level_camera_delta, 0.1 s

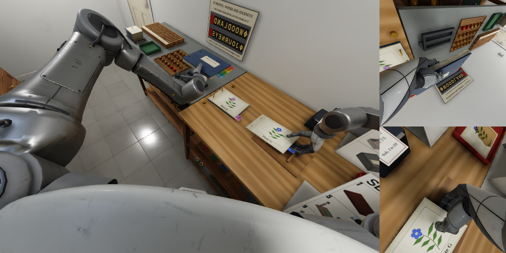R 525 588 287, -34 82 46, 50 57 -65, 37, tips 14 23 134, 25 77 135, 6 76 135, -12 78 131. L 69 364 639, 29 -47 83, -8 -88 -47, 30, tips 26 -86 118, 33 -127 126, 6 -135 133, -21 -128 127. Base. Head 9 57. Camera 1511, 0 84 54, 100 0 0

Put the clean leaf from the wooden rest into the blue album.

R492502510508500506465t504535488i498482495m500492497r500499500 L500499500501500500485t505479478i497529508m500500501r501504502 B500500500
